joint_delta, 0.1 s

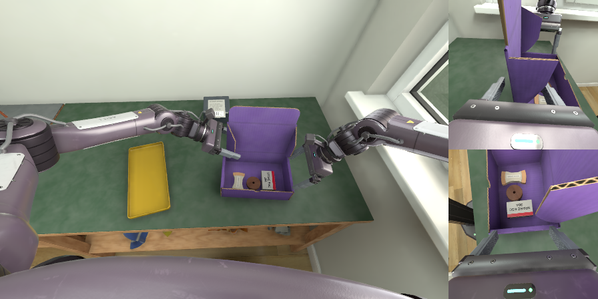R joints 92 56 -119 94 -44 22 40, 478 -202 81, -2 49 -87, 100 3 0, 110. L joints 70 39 -97 80 -23 34 50, 537 4 121, 2 -88 -47, -100 -2 -1, 78. Torso joints 792. Base. Head 6 54. Camera 124 8 673, 58 6 -81, 10 -100 0

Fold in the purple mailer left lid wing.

R489493495497509480502500 L498526500521498503493532 T499 B500500500
